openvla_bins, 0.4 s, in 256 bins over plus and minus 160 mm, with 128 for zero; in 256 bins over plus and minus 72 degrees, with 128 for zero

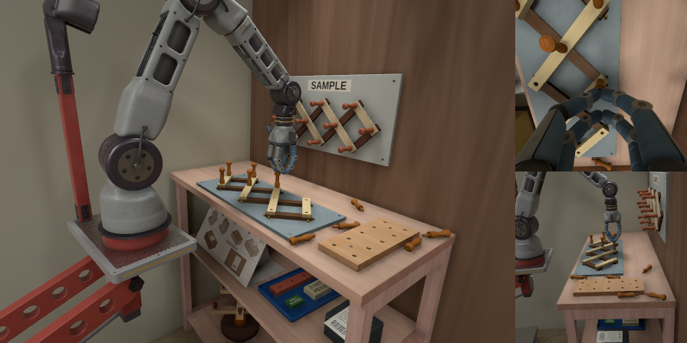R 82 -9 1001, -2 96 29, 80 -15 58, 0, tips 19 -7 146, 18 6 145, -18 7 146, -18 -5 146. Base. Camera 371, 2 -96 -28

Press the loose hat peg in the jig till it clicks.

131 118 110 130 120 125 8 128 119 130 128 140 131 128 137 131 128 117 131 128 128 128
